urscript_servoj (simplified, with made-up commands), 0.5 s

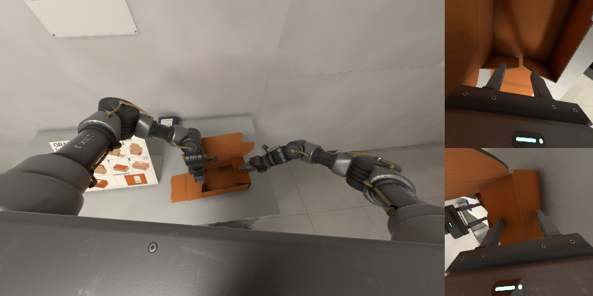R joints 50 31 -86 76 -40 12 111, 480 -95 886, -5 71 -70, 20 -68 -71, 70. L joints 73 16 -119 97 -58 -21 93, 420 138 886, 1 0 -100, -97 -25 -1, 52. Torso joints 931. Base. Head 4 56. Camera 118 4 1615, 56 4 -83, 7 -100 0
right: servoj([0.8766, 0.5401, -1.4929, 1.3201, -0.7040, 0.2109, 1.9329])
right: rq_move(94)
left: servoj([1.2725, 0.2834, -2.0776, 1.6861, -1.0037, -0.3581, 1.6254])
left: rq_move(134)
set_torso([0.931])
set_base([0.000, 0.000, 0.0000])
set_head([0.0696, 0.9786])

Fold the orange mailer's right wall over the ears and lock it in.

right: servoj([0.8901, 0.5308, -1.5170, 1.3134, -0.6916, 0.2228, 1.9459])
right: rq_move(135)
left: servoj([1.2618, 0.2843, -2.0829, 1.6621, -0.9945, -0.3464, 1.6067])
left: rq_move(130)
set_torso([0.929])
set_base([0.000, 0.000, -0.0006])
set_head([0.0676, 0.9782])
